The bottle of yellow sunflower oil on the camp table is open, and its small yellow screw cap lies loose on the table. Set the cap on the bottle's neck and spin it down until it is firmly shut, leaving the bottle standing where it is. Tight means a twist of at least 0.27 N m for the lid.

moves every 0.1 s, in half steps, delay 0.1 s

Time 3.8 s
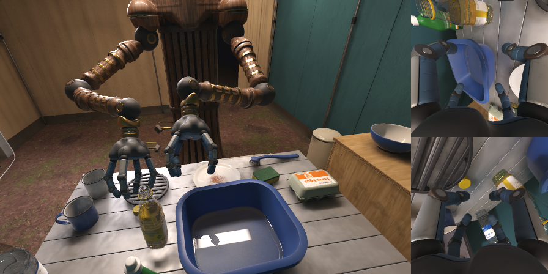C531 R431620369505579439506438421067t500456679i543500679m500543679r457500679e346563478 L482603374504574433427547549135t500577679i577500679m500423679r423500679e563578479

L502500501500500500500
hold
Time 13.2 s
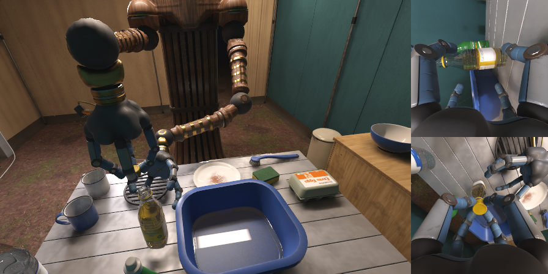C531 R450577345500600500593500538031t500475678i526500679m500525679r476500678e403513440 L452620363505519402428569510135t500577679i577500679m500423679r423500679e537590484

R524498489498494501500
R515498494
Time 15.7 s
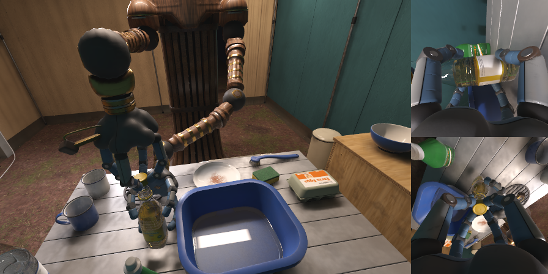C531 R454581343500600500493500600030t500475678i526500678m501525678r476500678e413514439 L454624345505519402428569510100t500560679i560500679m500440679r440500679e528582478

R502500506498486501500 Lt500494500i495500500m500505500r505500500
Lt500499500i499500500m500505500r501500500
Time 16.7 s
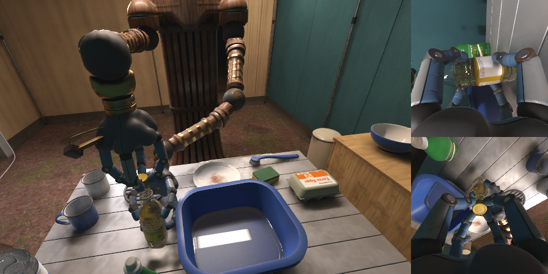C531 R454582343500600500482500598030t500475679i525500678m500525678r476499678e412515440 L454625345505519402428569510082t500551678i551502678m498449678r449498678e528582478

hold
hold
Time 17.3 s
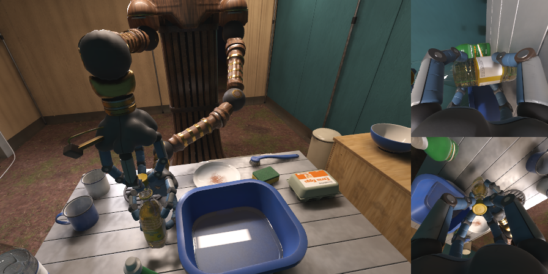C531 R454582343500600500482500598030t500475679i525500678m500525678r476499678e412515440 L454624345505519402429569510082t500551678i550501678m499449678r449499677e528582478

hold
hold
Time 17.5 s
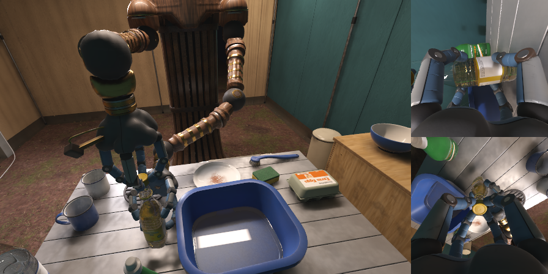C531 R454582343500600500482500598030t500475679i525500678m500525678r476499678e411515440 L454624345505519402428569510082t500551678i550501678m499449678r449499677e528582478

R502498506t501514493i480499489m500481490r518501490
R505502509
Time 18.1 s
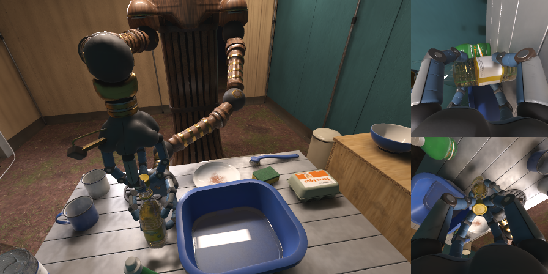C531 R454584344500600500482500598030t500475678i525500678m500525678r476499678e410516440 L454624345505519402428569510082t500551678i550501678m499450678r449499678e528582478

R501510504
R501508504
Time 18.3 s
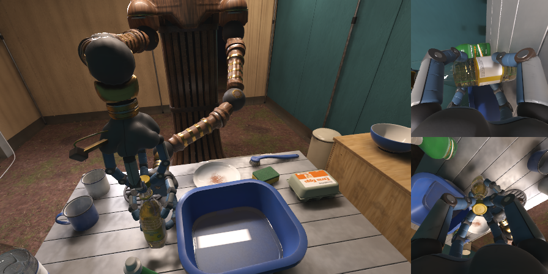C531 R454585344500600500482500598030t500475678i525500678m500525678r476499678e410517440 L454624345505519402428569510082t500551678i550501678m499450678r449500678e528582478

R501508504 Li485494496m505516495
R502508506
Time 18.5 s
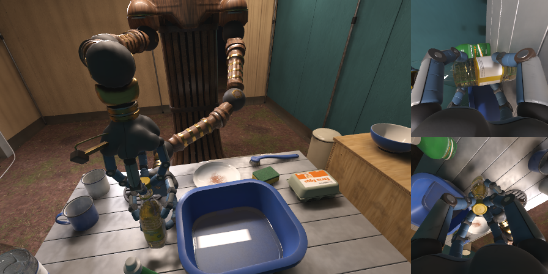C531 R454586344500600500482500598030t500475678i525500678m500525678r476499678e410517440 L454624345505519402428569510082t500551678i550501678m499450678r449500678e528582478

R502508506
R502508506
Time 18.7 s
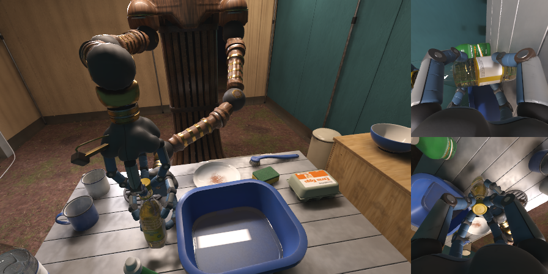C531 R454587344500600500482500598030t500475678i525500678m500525678r476499678e410518440 L454624345505519402428569510081t500551678i550501678m499450678r449500678e528582478

R502512506502500499500
R501498504500500500500
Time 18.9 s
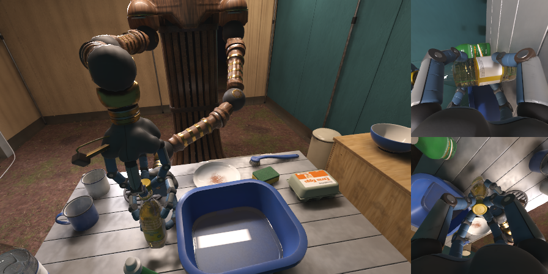C531 R454588344500600499482501598030t500475678i525500678m500525678r476500678e409518440 L454624345505519402429569510081t500551678i551501678m499450678r449500678e528582478

R501496504500500500500 Lm505516495r516507495
hold
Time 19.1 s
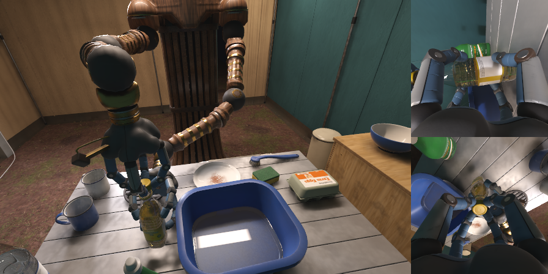C531 R454587344500600500482500598030t500475678i525500678m500525678r476500678e410518440 L454624345505519402429569510081t500551678i551501678m499450678r449500678e528582478

R502498506t501513493i480497490r518501490
hold
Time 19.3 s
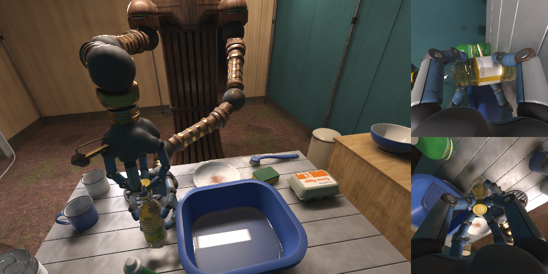C531 R454588344500600500482500598030t500475678i525500678m500525678r476500678e410518440 L454624345505519402429569510081t500551678i551501678m499450678r449500678e528582478

hold
hold
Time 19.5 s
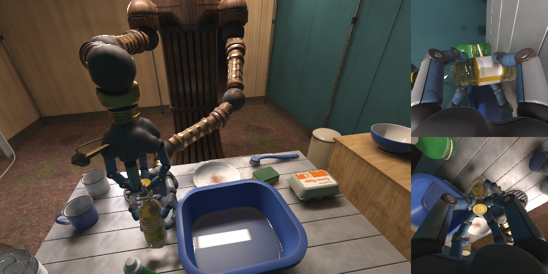C531 R454587344500600500482500598030t500475678i525500678m500525678r476500678e410518440 L454624345505519402429569510081t500551678i551501678m499450678r449500678e528582478

R501496504502500499500
R503494503
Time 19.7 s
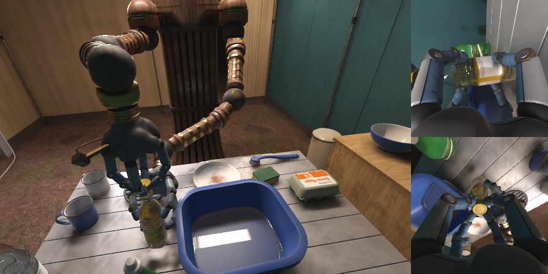C531 R454587344500600500482500598030t500475678i525500678m500525678r476500678e410518440 L454624345505519402429569510081t500551678i551501678m499450678r449500678e528582478

R505494503t501514493i480498489 Li485493495m506515495r516508495
R502496501t501514493
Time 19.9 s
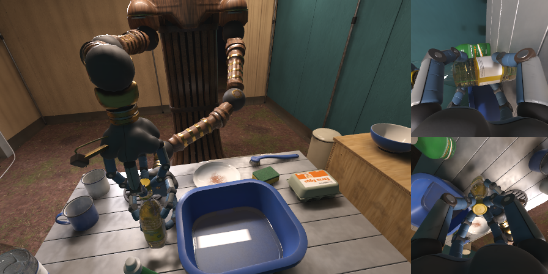C531 R454587344500600501482499598030t500475678i525499678m500525678r476500678e411518440 L454624345505519402429569510081t500551678i551501678m499450678r449500678e528582478

R501500502t501514493
R501504504t501513493
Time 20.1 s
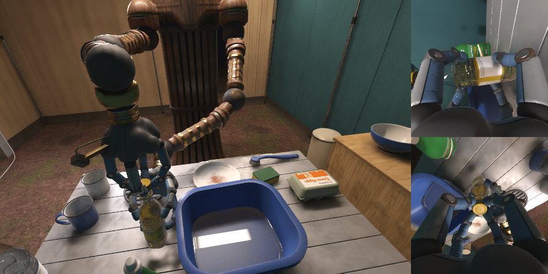C531 R455587344500600501482499598030t500475678i525500678m500525678r476500678e412518440 L454624345505519402429569510081t500551678i551501678m499450678r449500678e528582478

R501508504t501513493
R502510506t501514493
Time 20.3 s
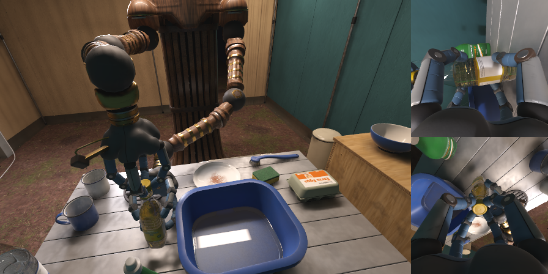C531 R455588343500600501482499598030t500475678i525500678m500525678r476500678e412518440 L454624345505519402428569510081t500551678i550501678m499450677r449500678e528582478

R502510506t501514493
R501508504t501514493i480499489
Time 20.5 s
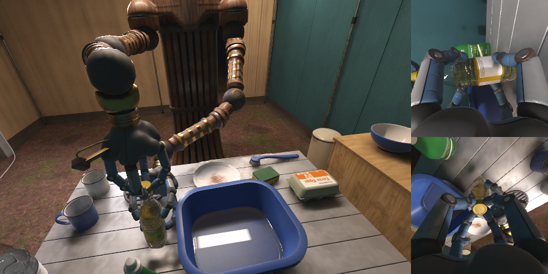C531 R455589343500600501482499598030t500475678i525500678m500525678r476500678e412519440 L454624345505519402428569510081t500551678i550501678m499450677r449500678e528582478

R502506506t501513493 Lm507516495r516508495
R502504506t501513494i480498490
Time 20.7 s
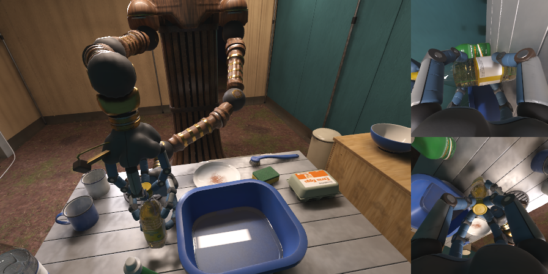C531 R455590343500600501482499598030t500475678i526500678m501525678r476499678e412520440 L454624345505519402428569510081t500551678i550501678m499450678r449500678e528582478

Rt501513494r518502491
Rt501513494
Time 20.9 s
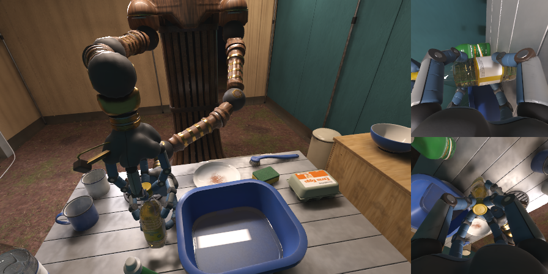C531 R454590343500600500482500598030t500475678i525500678m501525678r476499678e412520440 L454624345505520402428569510081t500551678i550501678m499450678r449500678e528582478

Rt501513493m499480489
R502504506500506500500t501512493m499481490r517502491
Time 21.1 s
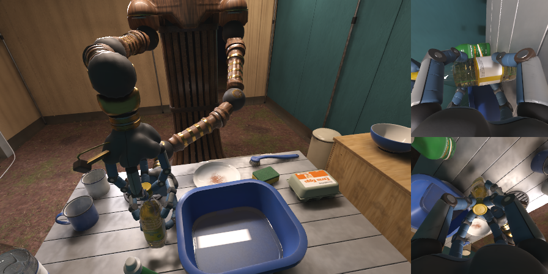C531 R454590343500600500482500598030t500475678i526500678m501525678r476499678e412520440 L454624345505520402428569510081t500551678i550501678m499450678r449500678e528582478

R502504506500526500500t501511494i482498491m499482491r515502492
R501504504500550500500t501511495i483498492m499483492r514502493
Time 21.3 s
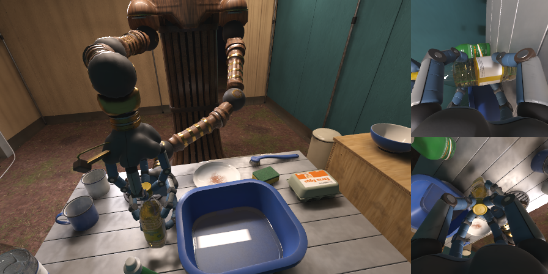C531 R455590343500600500483500599030t500475678i526500678m501525678r476500678e412520440 L454624345505520402428569510081t500551678i550501678m499450678r449500678e528582478

R502504506500574500500t501509496i485498493m498486493r511502495
R502504506500590500500t501509496e518502499 Lm508516495r516509495
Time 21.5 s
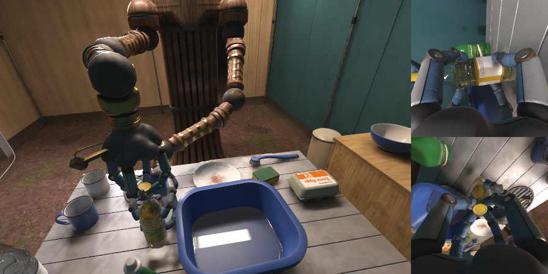C531 R454590343500600500501500600030t500475678i526500678m501525678r476500678e412520440 L454624345505520402428569510081t500551678i550501678m499450678r449500678e528582478

R502504506502594499500t501509496 Le491498498
R502504506502594499500t501509496
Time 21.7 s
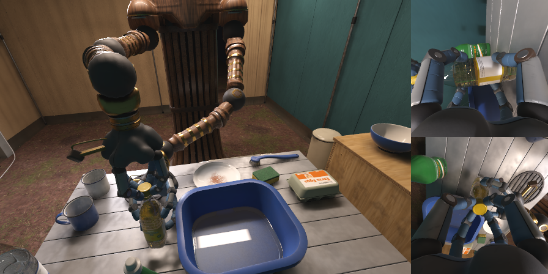C531 R454590343500600500534500594030t500475678i526500678m501525678r476500678e412520440 L454624345505520402429569510081t500551678i550501678m499450678r449500678e528581478

R504504505500596500500t502509496e518506499
R504504505500596500500t502509496
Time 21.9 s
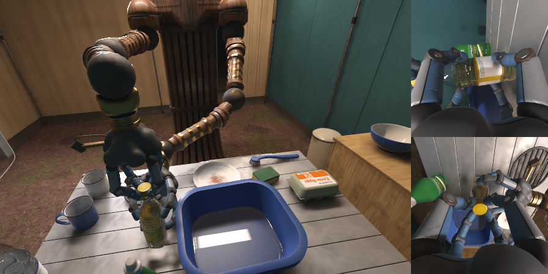C531 R454590343500600500564499577030t500475678i526500678m501525678r476500678e412521440 L454624345505519402428569510081t500551678i550501678m499450678r450500678e528582478

R502504506502594499500t502509496
R502504506502594499500t502509496
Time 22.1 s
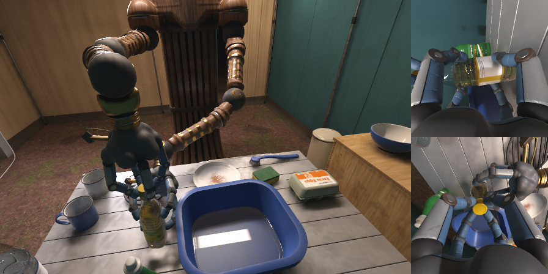C531 R454590343500600500587500549030t500475678i526500678m501525678r476500678e412521440 L454624345505520402428569510081t500551678i550501678m499450678r450500678e528582478

R504504505501596502500t502509496i485499493e525500499
R504504505501596502500t502509496
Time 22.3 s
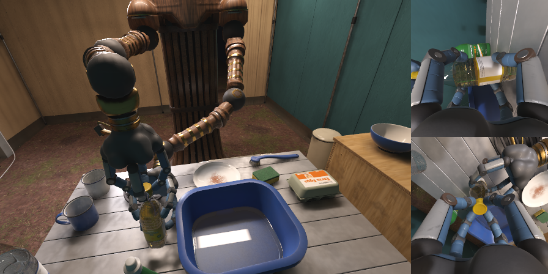C531 R454591343501600500599499516030t500475678i526500678m501525678r476500678e412521440 L454624345505519402428569510081t500551678i550501678m499450678r450500678e528582478

R504504505500594500500t502509496
R502504506501594498500t502509496
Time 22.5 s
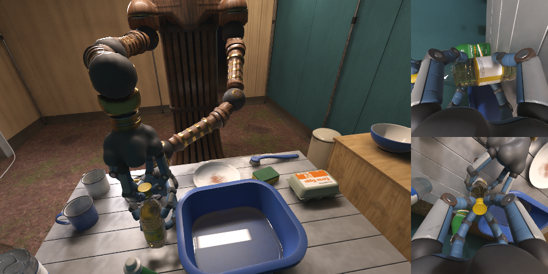C531 R454591343500600500598501480030t500475678i526500678m501525678r476500678e413521440 L454624345505519402428569510081t500551678i550501678m499450678r450501678e528582478

R502504506500596500500t502509496
R502504506500596500500t502509496e520500497
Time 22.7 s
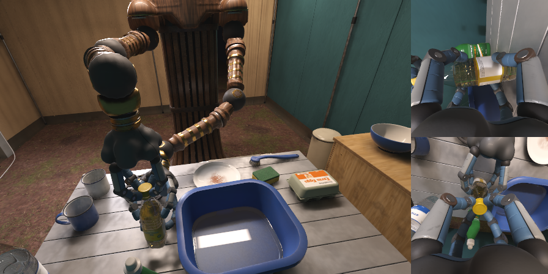C531 R454591343500600500585500448030t500475678i526500678m501525678r476500678e412521440 L454624345505520402428569510081t500551678i550501678m499450678r450500678e528582478

R504504505500594500500t502510496
R504504505500594500500t502510496
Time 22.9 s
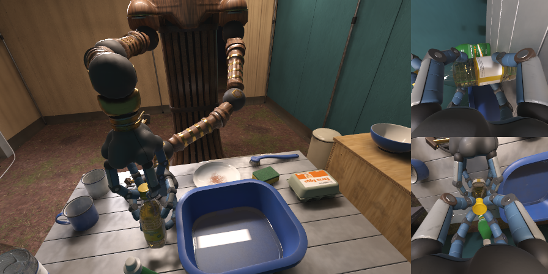C531 R454591343500600500561500421030t500475678i526500678m501525678r476500678e412521440 L454624345505519402428569510081t500551678i550501678m499450678r450501678e528582478

R504504505500596500500t502510495i484499492 Li486492496m509516495
R502504506499596498500t502510495m498485493
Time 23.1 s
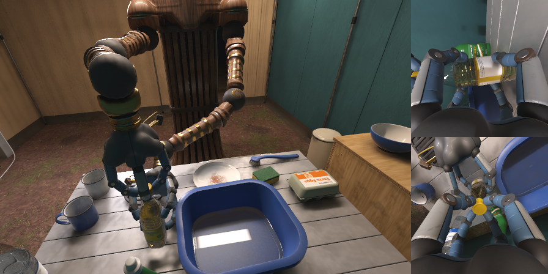C531 R454591343500600500530500405030t500475679i526500678m501525678r476500678e413521440 L454624345505519402428569510081t500551678i550501678m499450678r450501678e528582478

R502504506500596500500t502509495e515504502
R502504506500594500500t502509495
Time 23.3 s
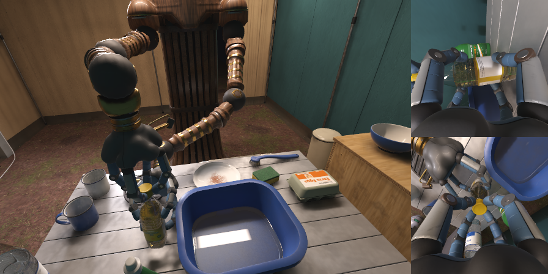C531 R454591343500600500495500400030t500475678i526500678m501525678r476500678e412522440 L454624345505520402428569510081t500551678i550501678m499450678r450501678e528582478

R504504505500594500500t502509496
R504504505500596500500t502509496
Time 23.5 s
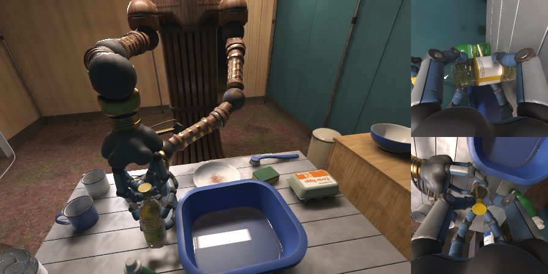C531 R454591343500600500460500408030t500475678i525500678m500525678r476500678e412522440 L454624345505519402428569510081t500551678i550501678m499450678r450501678e528582478

R504504505500594500500t502509496i485499493e520500499
R504504505500586500500t502509496
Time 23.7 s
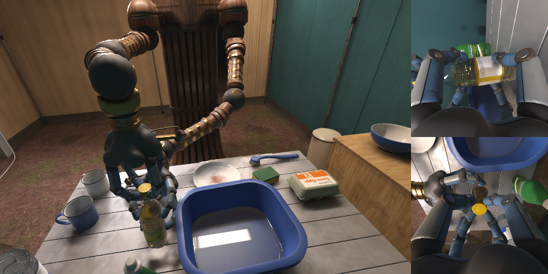C531 R454591343500600500431500428030t500475678i525500678m500525678r476500678e413523440 L454624345505520402428569510081t500551678i550501678m499450678r450501678e528582478

R501504504500576500500t502509496m498485493
R501504504500564500500t502510495m496485493
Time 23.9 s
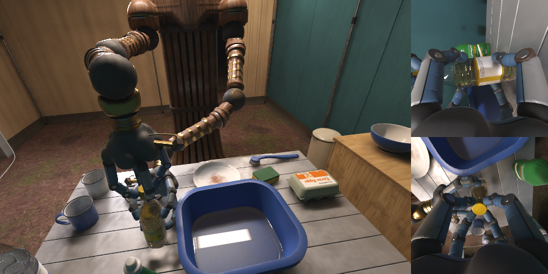C531 R454591344500600501411500454031t500475678i526499678m501525678r476501678e413522440 L454624345505520402428569510081t500550678i550501678m499450678r450500678e528582478

R502504506500556500500t502510495i485503493r512498494
R504504505500548500500t502510495i486506493m493485493r512495494
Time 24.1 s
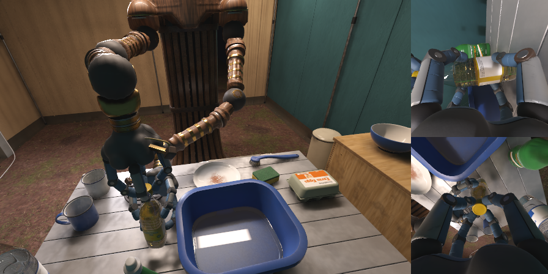C531 R454591343500600501403500477030t500475678i525496678m503525678r476504678e413522440 L454624345505520402428569510081t500550678i550501678m499450678r450500678e529582478

R504504505500540500500t502509495i486507493r512494494
R502504506500530500500t502509496i486508494m491485493r512492495
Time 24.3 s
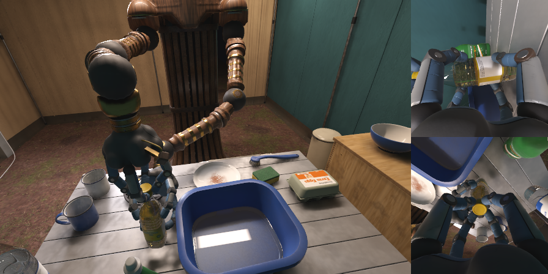C531 R454591343500600501400500494030t500475678i525495678m504525678r476505678e413523440 L454624345504520402428569511081t500550678i550501678m499450678r450500678e529582478

R502504506500520500500t502509496i486509494m490485493
R501502504499512498500t502509496i486510494m489485493r512490495
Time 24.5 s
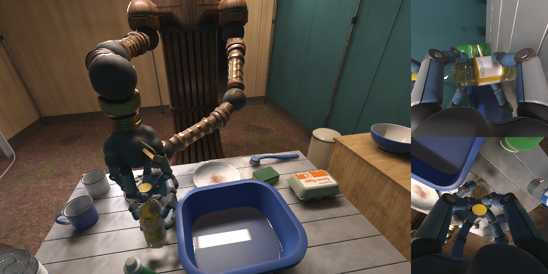C531 R454591344500600501400500505030t500475678i525495678m504525678r476505678e413523440 L454624345504520402428569511081t500550678i550501678m499450678r449500678e529582478

Rt502509496r513489494 Lm510516494r516510494
R502504506t502509495i487512493m489485492
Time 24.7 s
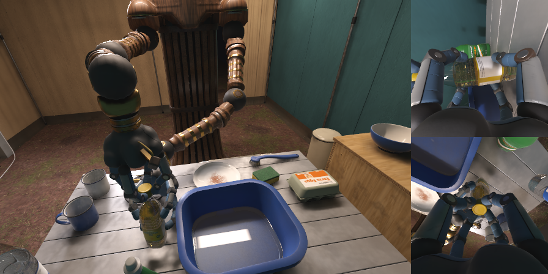C531 R454591343500600501400500509030t500475678i524495678m504525678r475505678e413523440 L454624345504519402428569511081t500550678i550501677m499450678r449500678e529582478

R504504505t502509495m488485492r513488493
R501498504500500500500t502509495
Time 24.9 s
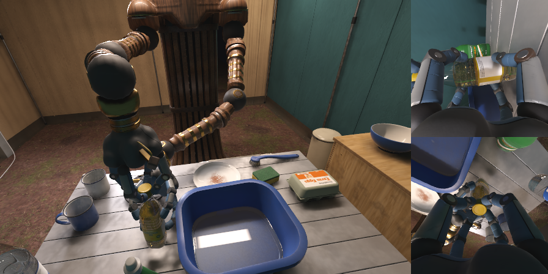C531 R454591343501600500400501509030t500475678i524496678m504525678r475504678e412523440 L454624345504519402428569511081t500550678i550501677m499450678r449500678e529582478

Rt502509495m489486493
Rt502510495
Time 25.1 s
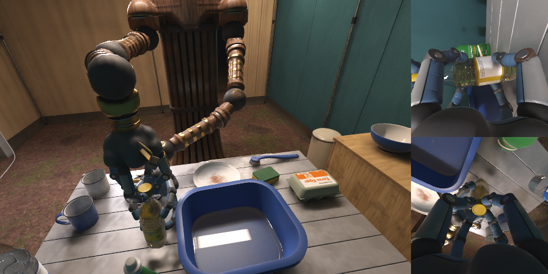C531 R454591343500600501400500508030t500475678i524496678m502525678r475503678e413523440 L454624345504519402428569511081t500550678i550501677m499450678r449500678e529582478

Rt502510496r514489493
Rt502510496
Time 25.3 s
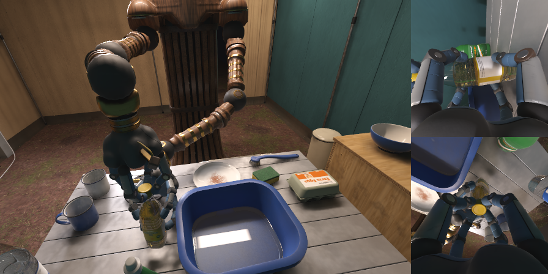C531 R454591343500600501400500508030t500475678i524496678m502525678r475503678e413523440 L454624345504519402428569511081t500550678i550501677m499450678r449500678e529582478

Rt501505498i494504497m496493497r507496497
Rt500500499i499500500m500499500r501500500
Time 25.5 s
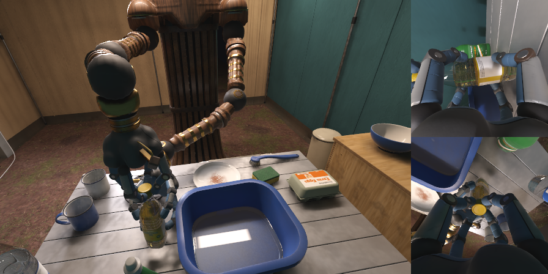C531 R454591343500600501400500508030t500475679i524496678m502525678r475503678e413523440 L454624345504519402428569511081t500550678i550501677m499450678r449500678e529582478

Rt500499499i501500500m500501500r499500500
Rt500498500i501501500m499501500r498499500
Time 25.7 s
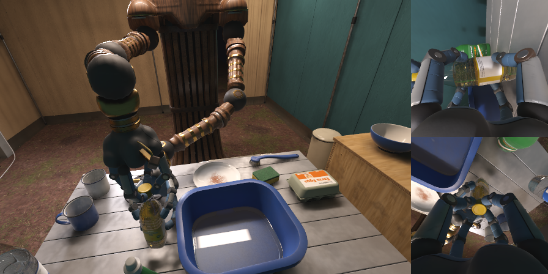C531 R454591343501600501400500508031t500474679i525495678m504526678r474504678e413523440 L454624345504519402428569511081t500550678i550501678m499450678r450500678e529582478

Rt500498500i502502500m498502500r498498500
Rt500497500i503502500m498503500r497498500
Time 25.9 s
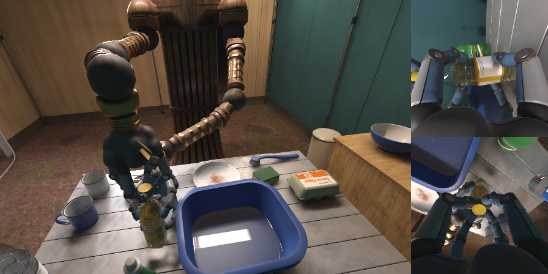C531 R454591343501600501400500509034t500473678i526495678m504527679r473505679e413523440 L454624345505519402428569510081t500551678i550501678m500450677r450501677e529582478

Rt500496500i506503500m498506500r495497500
Rt500496500
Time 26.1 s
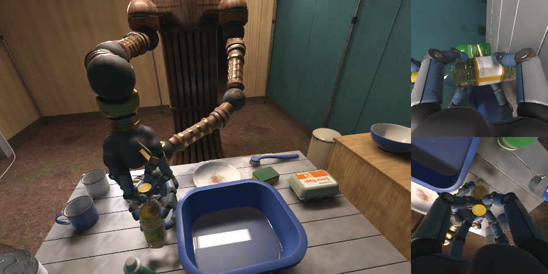C531 R454591343501600501400501509037t500471678i527496678m502528679r471504679e413523440 L454624345505519402428569510081t500551678i550501678m500450677r450501677e529582478

Ri504502500m499503500r497498500
Rm499501500
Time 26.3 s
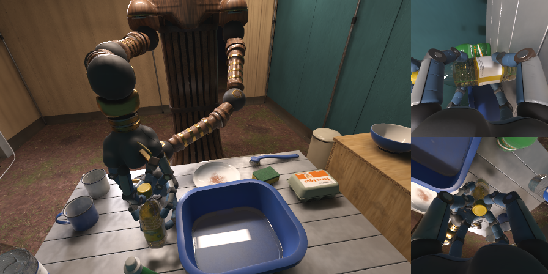C531 R454591343501600501400501509043t500469678i530498678m501531679r469502679e412523440 L454625345505519402428569510081t500551678i550501678m500450677r450501677e528582478

R502490506t500494500i506501500m499505500r494499500 Lt500494498i493496498m504508498r508504498
R502478508500498500500t500489500i511501500m499511500r489499500 Lt500499500i499500500m500501500r501500500
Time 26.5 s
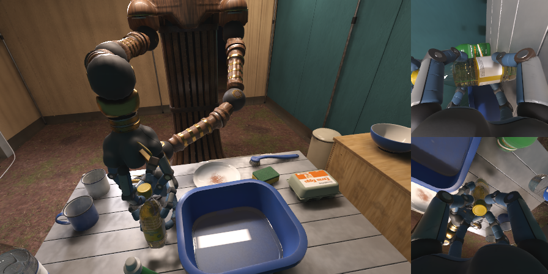C531 R454591343501600501400501509045t500468678i532499678m501532679r468501679e412523440 L454625345505519402428569510081t500551678i550501678m500450677r450501677e528582478

R502462508498494501500t500489500i512501500m499512500r489499500 Lt500501500i501500500m500499500r499500500
R501448510496490499500 Lt500501500i501499500m501499500r499501500
